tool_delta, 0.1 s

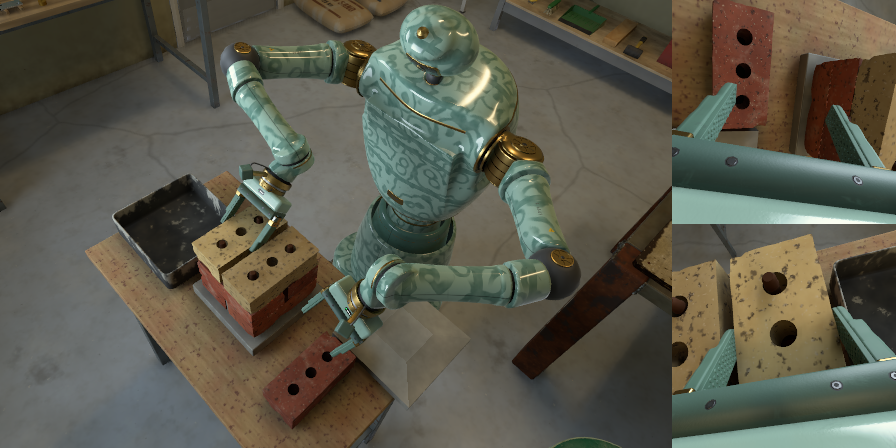R -135 840 627, -51 69 -51, -71 0 71, 92. L 50 848 408, -51 86 -2, -59 -33 74, 90. Base. Camera 1762, 7 78 62, 100 -9 0

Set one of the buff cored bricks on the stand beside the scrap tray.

R503497496501500499490 L500506499501502500500 B500500500
